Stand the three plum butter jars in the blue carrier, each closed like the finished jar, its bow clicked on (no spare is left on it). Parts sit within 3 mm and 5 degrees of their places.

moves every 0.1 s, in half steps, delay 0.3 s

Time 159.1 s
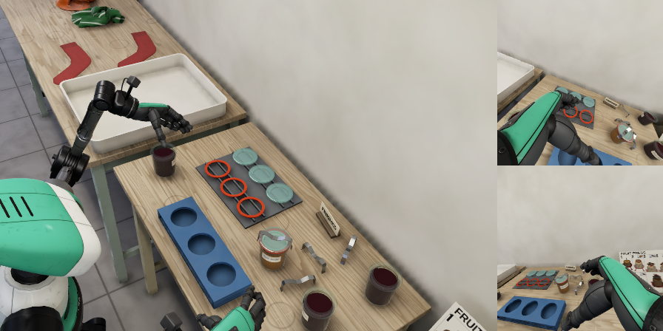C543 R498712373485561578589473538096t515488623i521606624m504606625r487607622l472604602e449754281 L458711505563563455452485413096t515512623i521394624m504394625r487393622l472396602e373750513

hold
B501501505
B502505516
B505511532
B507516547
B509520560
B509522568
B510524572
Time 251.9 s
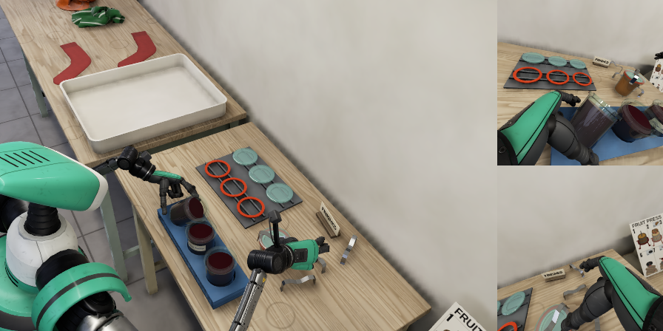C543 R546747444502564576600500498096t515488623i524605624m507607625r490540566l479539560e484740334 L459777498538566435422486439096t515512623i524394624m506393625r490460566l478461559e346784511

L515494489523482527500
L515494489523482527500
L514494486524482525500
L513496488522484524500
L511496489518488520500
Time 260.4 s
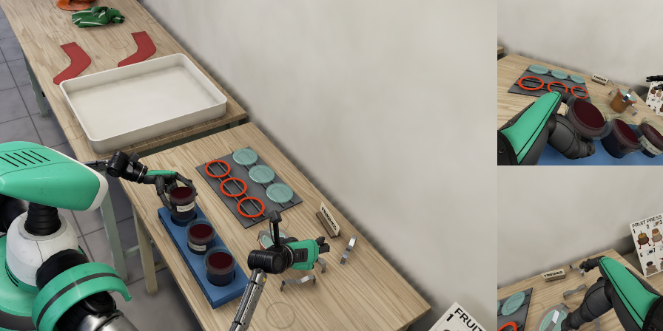C543 R546747444502564576600500498096t515488623i524605624m507607625r490540566l479539560e483740334 L460768496558554439427500431076t514496624i522405626m505405625r490457556l478459551e333770520

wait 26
Lt506472498i500512501
hold
hold
hold
hold
hold
hold
hold
hold
hold
hold
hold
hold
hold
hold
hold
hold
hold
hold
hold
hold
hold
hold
Lt504472497i501512501
hold
hold
hold
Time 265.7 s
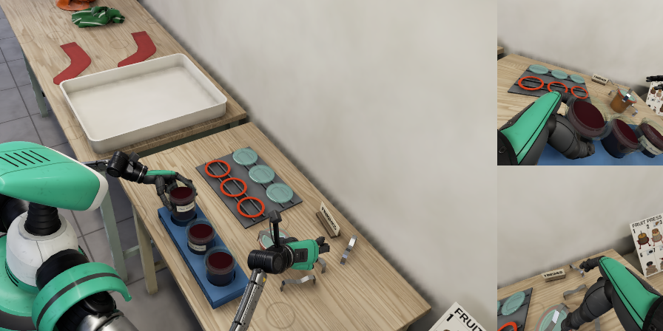C543 R546747444502564576600500498096t515488623i524605624m507607625r490540566l479539560e483740334 L460768496558554439427500431076t514496624i522405626m505405625r490457556l478459551e333770520

hold
hold
hold
hold
hold
hold
Lt506473498
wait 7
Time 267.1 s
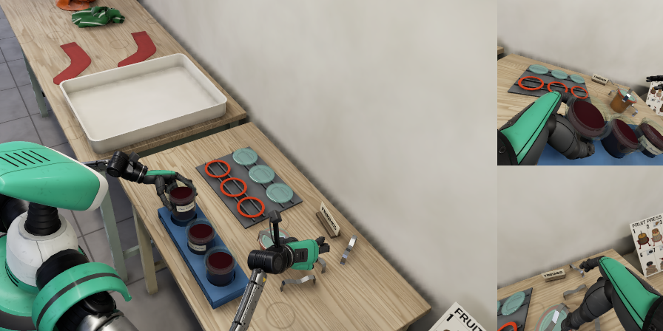C543 R546747444502564576600500498096t515488623i524605624m507607625r490540566l479539560e483740334 L460768496558554439427500431076t514496624i523405626m506405625r490457556l478459551e333770520

hold
L500498500498500504500
L501502498498500506500
L501506498498500506500
L499510497
L498514499
L498518499
L498522499
L500524500
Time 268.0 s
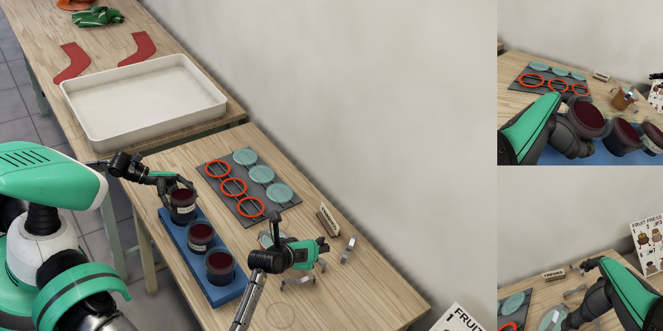C543 R546747444502564576600500498096t515488623i524605624m507607625r490540566l479539560e483740334 L460771496556556438427497431076t514496624i523405626m506405625r490457556l478459551e334770520

L499524502
L497520501
L498512499
L498506499
L498500499
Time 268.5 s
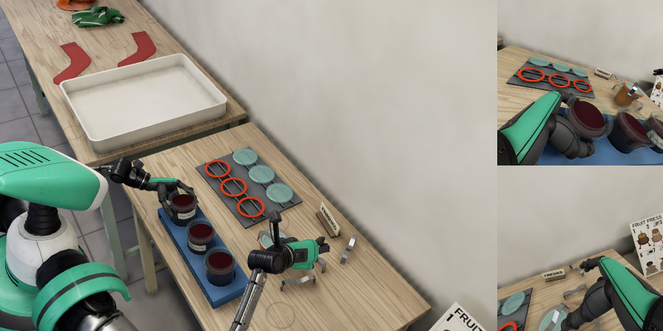C543 R546747444502564576600500498096t515488623i524605624m507607625r490540566l479539560e483740334 L460778496556556438427497431076t514496624i523405626m506405625r490457556l478459551e333772518

hold
hold
hold
hold
hold
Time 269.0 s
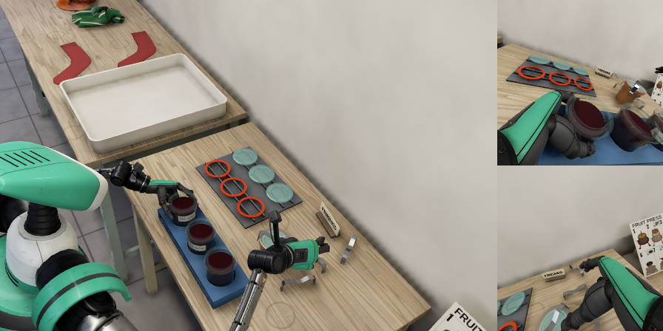C543 R546747444502564576600500498096t515488623i524605624m507607625r490540566l479539560e483740334 L460780496556556438427497431076t515496624i524405626m506405625r490457556l478459551e332773517

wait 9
Lt503472498i498512501
hold
L500500500t502477499i499509501m500509500
Lt501491500i500503500m500503500
Lt501500500i501500500m500499500
Lt501501500i500499500
Lt501501500i500498500m500498500
Lt501501500i500497500m500497500
Lt501505500i500496500m500495500r500500501l500500501
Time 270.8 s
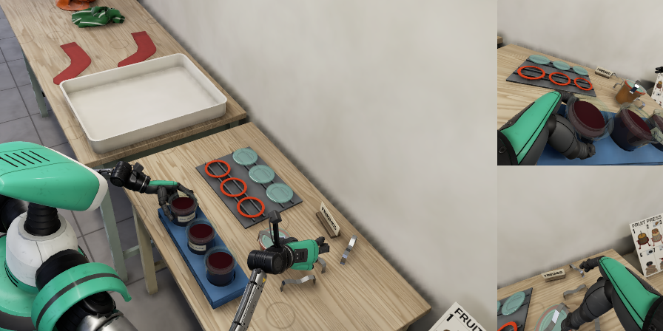C543 R546747444502564576600500498096t515488623i524605624m507607625r490540566l479539560e483740334 L460780496556556439427497431079t515498624i524405626m506405625r490457556l478459551e332773517

Lt501513499i500495500m500491500r500502504
Lt500513498i500494499m500492500r500501503l500502505
Lt500508499i500495499r500502506l500501503
Lr500501505l501503504
Lr500500504l501502503
Lt500499500r500500502
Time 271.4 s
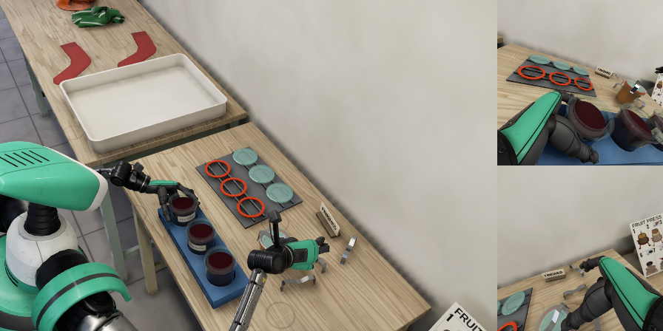C543 R546747444502564576600500498096t515488623i524605624m507607625r490540566l479539560e483740334 L460780496556556438427497431096t516511623i524397625m506395625r490459559l478459553e332773517

Lr500500502
Lr500500502l500499501
Lr500500502
Ll500499501
Ll500500501
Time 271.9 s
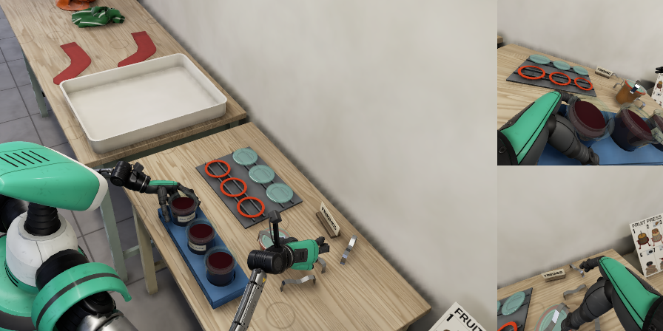C543 R546747444502564576600500498096t515488623i524605624m507607625r490540566l479539560e483740334 L460780496556556438427497431096t515512623i524394624m506394625r490460565l479462558e332773517

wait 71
L494484504
L489466511
L482446518
L481434520
L487430512505502504500
L500436496510506506500
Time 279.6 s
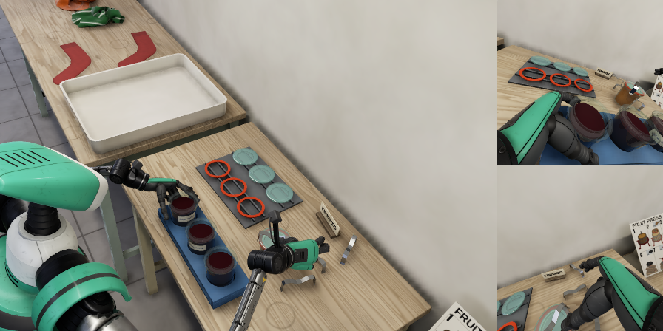C543 R546747444502564576600500498096t515488623i524605624m507607625r490540566l479539560e483740334 L459777497556556438427497431096t515512623i524394624m506394625r490460566l478461559e331771518

L520452472517512511500
L538470449524516514500
L551486434529518519500
L555500425531518519500
L555506423531518519500
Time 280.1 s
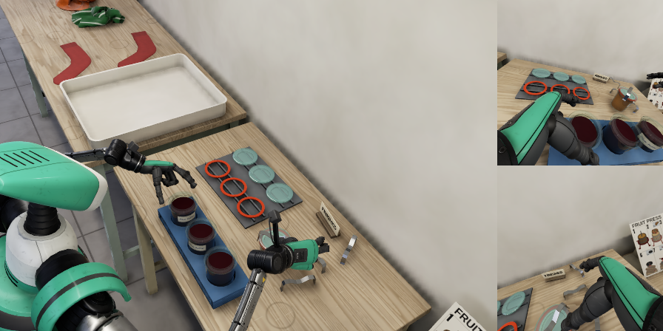C543 R546747444502564576600500498096t515488623i524605624m507607625r490540566l479539560e483740334 L458761497551562440425498434096t515512623i524394624m506394625r490460566l478461559e337765524

L555506425530516517500e624482493
L546504435526514515500
L537504448521512513500
L523502466512508507500
L512500481506504502500
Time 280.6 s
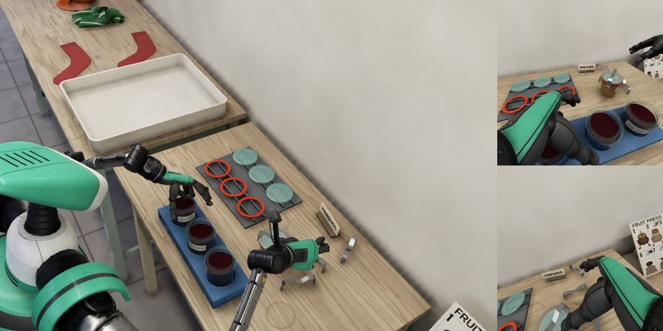C543 R546747444502564576600500498096t515488623i524605624m507607625r490540566l479539560e484740334 L471761479529583453415500448096t515512623i524394624m506394625r490460566l478461559e370765525

L505500493502502501500
hold
L500500500
L500500500500500500500
hold
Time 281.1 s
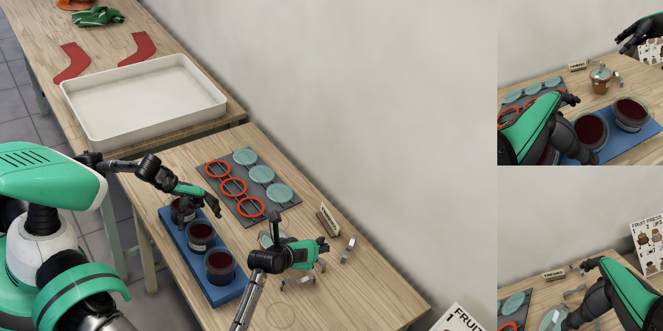C543 R546747444502564576600500498096t515488623i524605624m507607625r490540566l479539560e484740334 L476762471521590461412500453096t515512623i524394624m506394625r490460566l478461559e383762522

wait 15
L500508494
L503516488
L503524488
L502526490
L500524494
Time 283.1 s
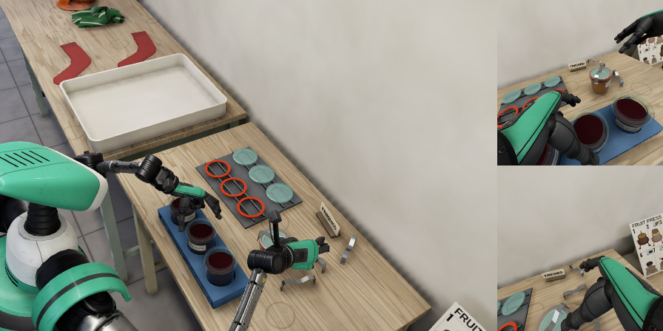C543 R546747444502564576600500498096t515488623i524605624m507607625r490540566l479539560e484740334 L477764470520590461411500454096t515512623i524394624m506394625r490460566l478461559e383762522

L499516497
hold
L500502500
Lt500491502i500505501m500503500
Lt500489502i500507501m500509500
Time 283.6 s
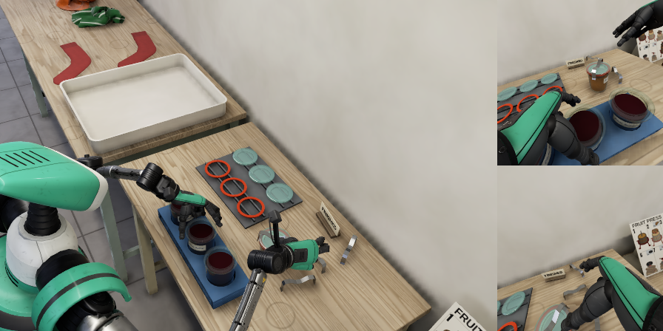C543 R546747444502564576600500498096t515488623i524605624m507607625r490540566l479539560e484740334 L477769468520590461411500454096t515512623i524394624m506394625r490460566l478461559e383765521

Li500507501m500511500
Lt500499500i500505500m500505500
Lt500498500i500501500
Lt500488502i500505501m500503500r500500499l501499499
Lt500478502i500509502m500509500r500500497l501499498
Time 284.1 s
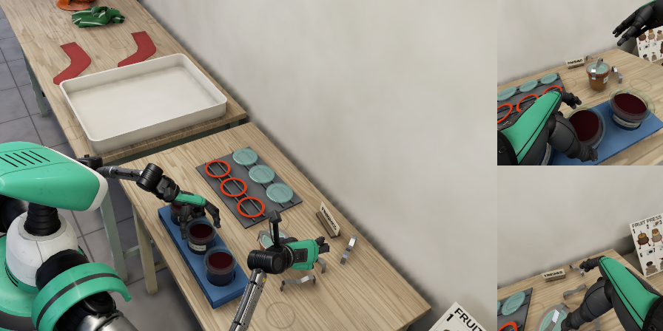C543 R546747444502564576600500498096t515488623i524605624m507607625r490540566l479539560e484740334 L477769468520590461411500454089t515505624i524400625m506402625r490460566l478461559e382765521

Lt500473501i499513502m500512500l501499497
Lr500500497
L500496500t500474501i499515502m500512500r500500497l500500498
L499494502r500500497l500500498
L499492502r500500497l500500498
L499492502
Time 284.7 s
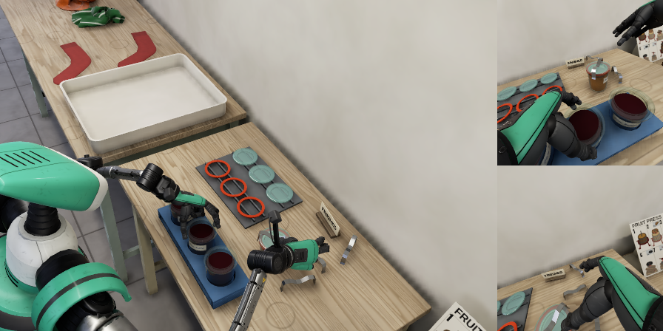C543 R546747444502564576600500498096t515488623i524605624m507607625r490540566l479539560e484740334 L477769468520590461411500454085t515503624i524401625m506403625r490460563l479460556e382765521

L497492501t501475501r500500497l500499498
L497494503
L497496503
L499498502t504474501i498514502r500499498l500499498
L498500499
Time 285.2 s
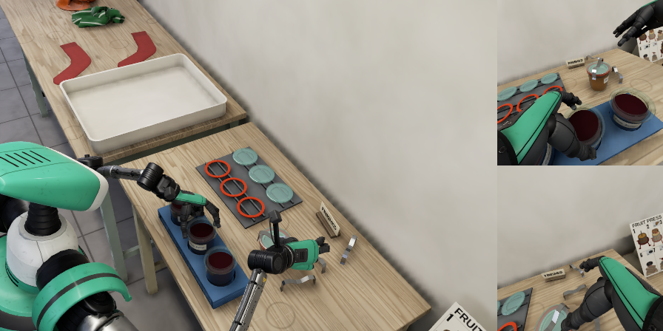C543 R546747444502564576600500498096t515488623i524605624m507607625r490540566l479539560e484740334 L477769468520590461411500453085t514503624i524401625m505404625r490460559l479460554e383765521

L498500499
L498500499m501511500r499499499
hold
hold
hold
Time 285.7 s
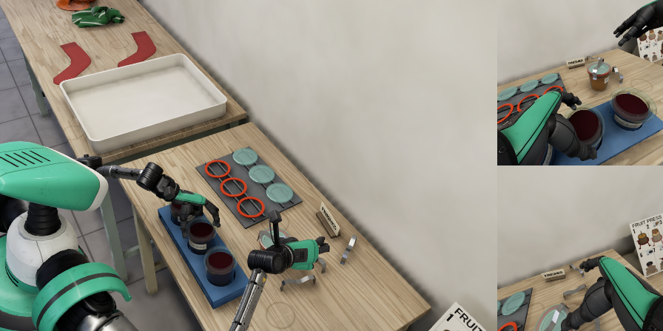C543 R546747444502564576600500498096t515488623i524605624m507607625r490540566l479539560e484740334 L477769469520590461411500453085t515503625i523401625m505404625r490459557l478458551e382765521

hold
hold
hold
Lt501475501i499515502r500499500
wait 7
Lt500475501m502511500
hold
hold
hold
hold
hold
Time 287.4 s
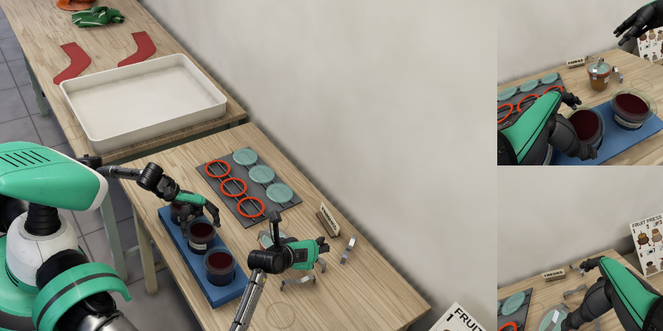C543 R546747444502564576600500498096t515488623i524605624m507607625r490540566l479539560e484740334 L477769469520590461411500454086t515503625i524401625m506404626r490457556l478458551e382765521

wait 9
Lt502475501i497516502
hold
hold
hold
hold
hold
hold
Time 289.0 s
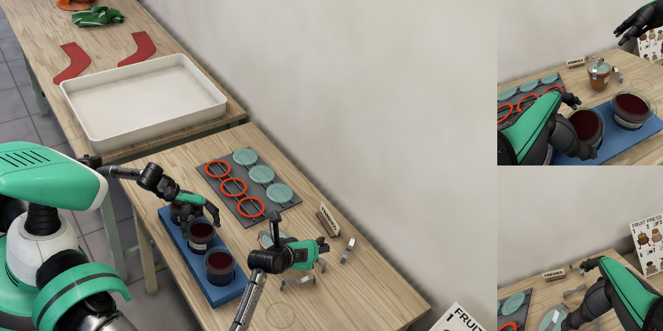C543 R546747444502564576600500498096t515488623i524605624m507607625r490540566l479539560e484740334 L477769469520590461411500454086t516503625i523401625m506404626r490457556l478458551e382765521

hold
L498496499
hold
L499494497
L497496497
L496498498
L498502499
hold
L499502497t501481501i499512502m500508500
Lt500494501i500504501m500503500
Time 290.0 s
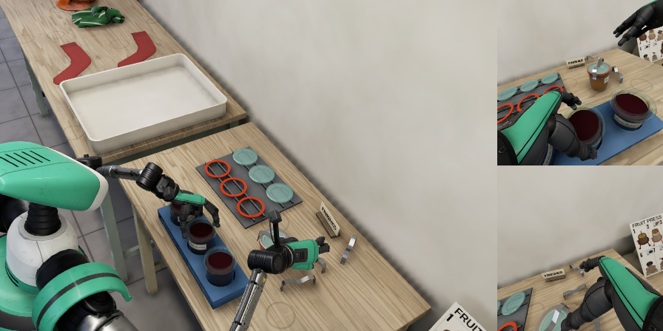C543 R546747444502564576600500498096t515488623i524605624m507607625r490540566l479539560e484740334 L477769469520590461411500453085t515503625i523401625m506404626r490457556l478458551e382765521

Lt500501500i500499500m500499500
Lt500502500i500499500
Lt500502500i500499500m501499500
Lt500502500i499499500m501499500
L498500499t500505499i499497500m501494500r500501501l500501501
Lt500506499i500497499m500492500r500501504
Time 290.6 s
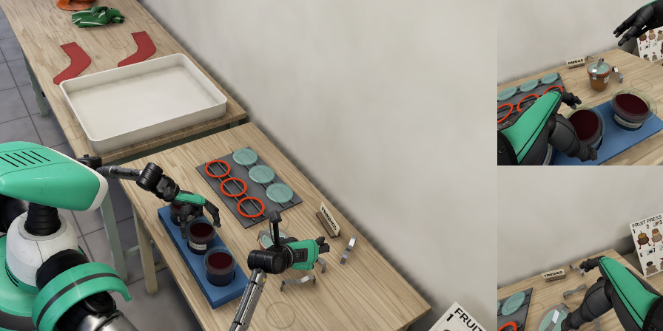C543 R546747444502564576600500498096t515488623i524605624m507607625r490540566l479539560e484740334 L477769469520590461411500453090t515505624i524398625m506401626r490457556l478458551e382765521

Li500497499m500493500l501502505
Li501499500m500497500r500501507l501501504
Ll501502504
Lm500501500r500501505l500500504
Lr500500502
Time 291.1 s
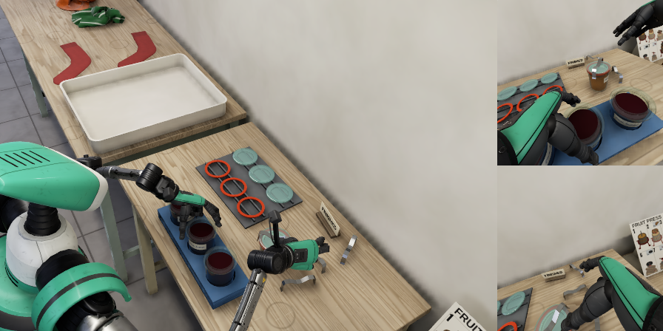C543 R546747444502564576600500498096t515488623i524605624m507607625r490540566l479539560e483740334 L477770468520590461411500454096t515511623i523394624m506393626r490459559l478460553e382765521

Lr500500502l500500502
Ll500500501
hold
hold
hold
hold
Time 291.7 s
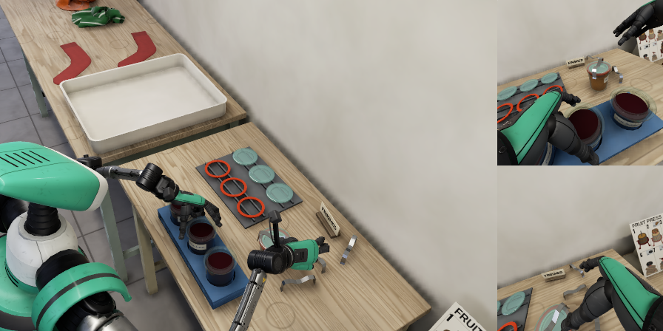C543 R546747444502564576600500498096t515488623i524605624m507607625r490540566l479539560e484740334 L477770469520590461411500454096t515512623i524394624m506393626r490460566l478461559e382765521

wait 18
Li500501500m500501500
L500498500t500494501i500506501m500506500
Lt500490501i500508501m500511500
Lt500494502i500505501m500504500r500500499
L498498499t500492502i499506502m500503500r500500497l501500498
L498494499t500487503i499509503m500504501
L498494499i499509502r500500497l501499497
L498494499t501486502i499511501m500506500r500500497
L498492499m500507500l501500498
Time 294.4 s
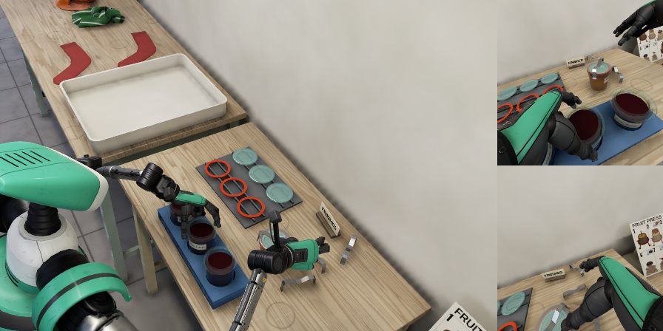C543 R546747444502564576600500498096t515488623i524605624m507607625r490540566l479539560e484740334 L477769469520590461411500454091t515506625i524399625m506400626r490460565l478461559e382765521

Lr500500497l500500498
Lm501505500l500500498
L498496499
L498498499t503486502i500508502r500499497l500499498
L498500499
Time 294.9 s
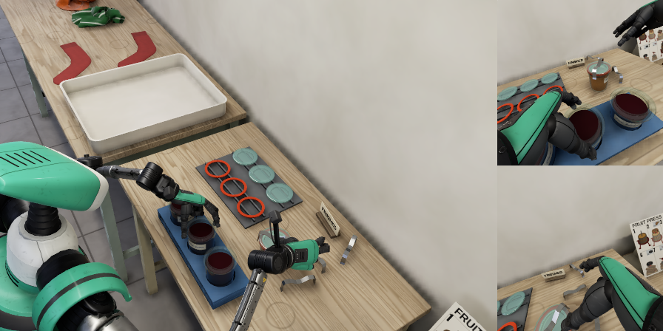C543 R546747444502564576600500498096t515488623i524605624m507607625r490540566l479539560e484740334 L477769469520590461411499454088t514504625i523401625m506402626r490460561l479460555e382765521

L498502499
L498502499t502488502i499510502m500505500r500499498l500499498
hold
hold
Lt501488502i499511502r499499499
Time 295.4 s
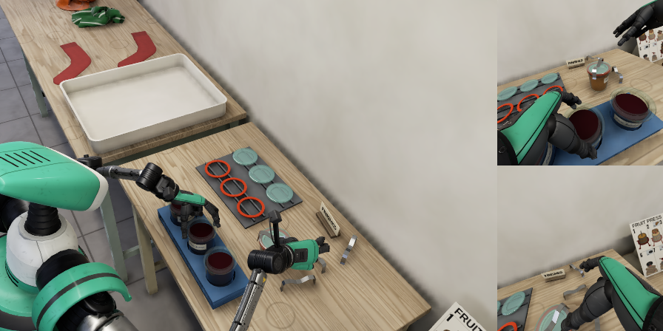C543 R546747444502564576600500498096t515488623i524605624m507607625r490540566l479539560e484740334 L477769469520590461411500453087t515503625i524399625m506401626r490459558l479459552e382765521

hold
hold
hold
hold
hold
hold
Lt500488502r500499500
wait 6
Lt499488502
hold
hold
L498498499
L498494499
L496492498
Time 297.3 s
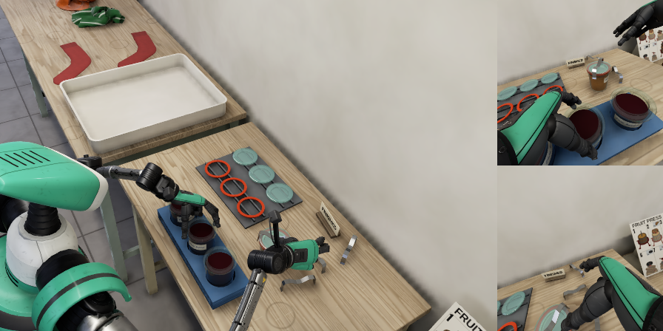C543 R546747444502564576600500498096t515488623i524605624m507607625r490540566l479539560e484740334 L477769469520590461411500454088t515504625i524399625m506402626r490457556l478458551e382765521

L497492497
L497494497
L496494498
L496498498
L496500498
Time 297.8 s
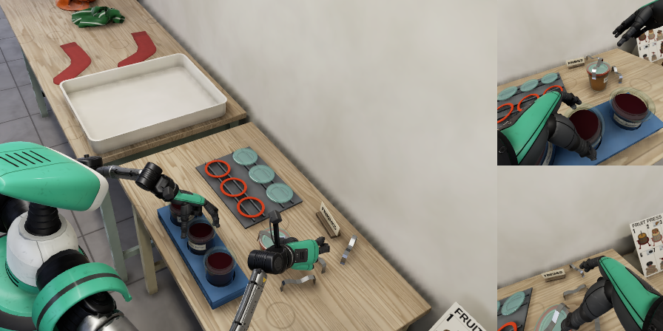C543 R546747444502564576600500498096t515488623i524605624m507607625r490540566l479539560e484740334 L476769468520590461411500454088t514504625i524400625m506402626r490457556l478458551e382765521

L498502499
L498504499t503488502m501505501
hold
hold
hold
